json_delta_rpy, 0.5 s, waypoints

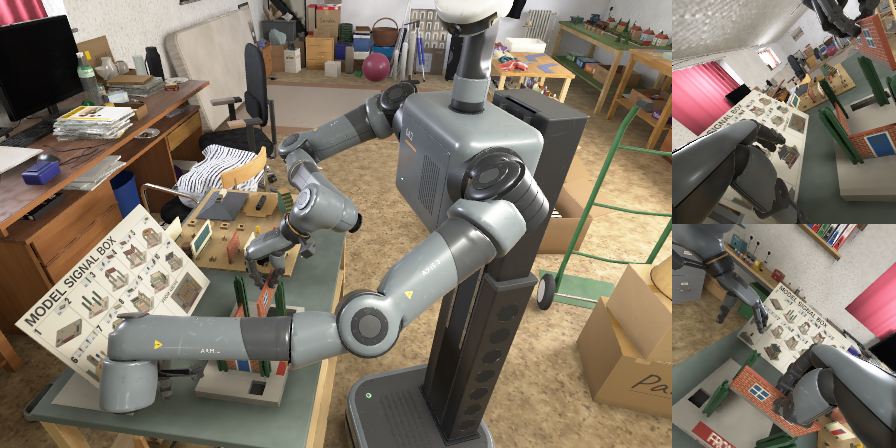R 467 32 240, 4 0 -100, 94 -33 4, 1, tips 17 36 123, 24 54 125, 6 54 125, -14 43 56. L 683 126 154, 3 -27 -96, -13 95 -27, 96, tips 17 13 122, 29 -106 123, 6 -107 125, -18 -107 121. Base. Camera 475 682 829, -20 -80 -57, -97 23 1

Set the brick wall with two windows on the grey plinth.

{"right": {"position": {"x": 1.0, "y": -0.1, "z": -100.1}, "rotation": {"roll": -0.5, "pitch": -0.1, "yaw": -0.4}, "grip": 0.00, "thumb": {"thumb_x": 0.7, "thumb_y": 7.2, "thumb_z": -2.2}, "index": {"index_x": 0.0, "index_y": -4.8, "index_z": -1.7}, "middle": {"middle_x": 0.0, "middle_y": -3.4, "middle_z": -1.5}, "ring": {"ring_x": 0.2, "ring_y": -0.4, "ring_z": 0.7}}}
